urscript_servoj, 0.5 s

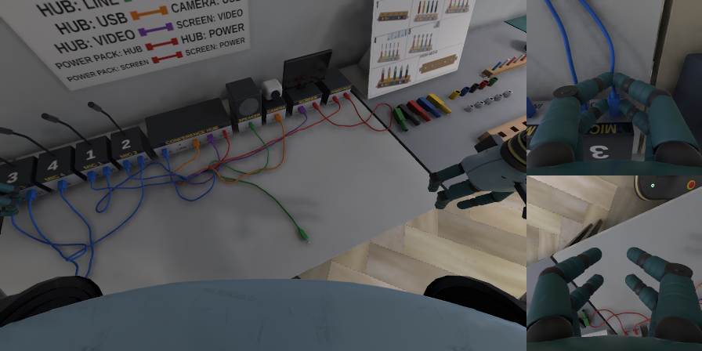R joints 62 111 -58 139 100 -86 -60, 287 -373 191, 1 0 -100, 0 100 0, 27, tips 18 -21 131, 19 22 131, -19 22 131, -19 -22 131. L joints 58 91 -83 62 -76 66 79, 326 686 40, 4 2 -100, -35 94 0, 0, tips 18 4 130, 19 -6 131, -19 -12 130, -19 13 130. Torso joints 668. Base. Head 0 60. Camera 114 -2 572, 50 0 -87, 0 -100 0
servoj([1.0882, 1.9370, -1.0173, 2.4221, 1.7526, -1.5008, -1.0416]) # right
rq_move(193) # right
set_thumb([0.018, -0.021, 0.131]) # right
set_index([0.019, 0.022, 0.131]) # right
set_middle([-0.019, 0.022, 0.131]) # right
set_ring([-0.019, -0.022, 0.131]) # right
servoj([1.0072, 1.5859, -1.4521, 1.0748, -1.3342, 1.1446, 1.3703]) # left
rq_move(255) # left
set_thumb([0.018, 0.004, 0.130]) # left
set_index([0.019, -0.006, 0.131]) # left
set_middle([-0.019, -0.012, 0.130]) # left
set_ring([-0.019, 0.013, 0.130]) # left
set_torso([0.668])
set_base([0.000, 0.000, 0.0000])
set_head([-0.0010, 1.0490])

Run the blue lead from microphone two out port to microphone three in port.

servoj([1.0874, 1.9335, -1.0161, 2.4204, 1.7521, -1.5028, -1.0400]) # right
set_thumb([0.018, -0.022, 0.131]) # right
servoj([1.0073, 1.5844, -1.4499, 1.0762, -1.3362, 1.1363, 1.3748]) # left
rq_move(193) # left
set_thumb([0.018, 0.023, 0.131]) # left
set_index([0.019, -0.023, 0.131]) # left
set_middle([-0.019, -0.022, 0.132]) # left
set_ring([-0.019, 0.022, 0.131]) # left
set_base([0.000, 0.000, -0.0005])
set_head([-0.0009, 1.0471])
